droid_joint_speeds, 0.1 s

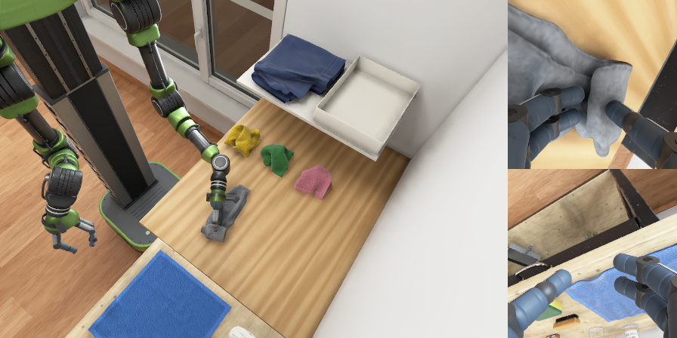R joints 13 -13 144 -43 -107 -95, 376 -362 231, 41 -11 -91, 33 94 4, 37, tips 0 -27 146, 12 27 146, -12 27 146. L joints -8 3 80 83 -46 89, 588 8 36, 38 -52 -77, 45 -62 64, 20, tips 0 21 145, 12 -16 146, -12 -17 146. Torso joints 672. Base. Camera 953 -297 1241, -30 43 -85, 77 64 5

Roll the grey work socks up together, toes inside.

[0.00, 0.00, 0.00, 0.00, 0.00, 0.00, 0.71, 0.000, 0.000, 0.000, 0.000, 0.000, 0.000, 0.000, 0.000, 0.000, -0.18, 0.15, 0.15, -1.27, -0.15, 1.16, 0.73, 0.000, -0.012, -0.005, 0.000, -0.019, -0.002, 0.000, 0.010, -0.001, 0.000, 0.000, 0.000, 0.00]
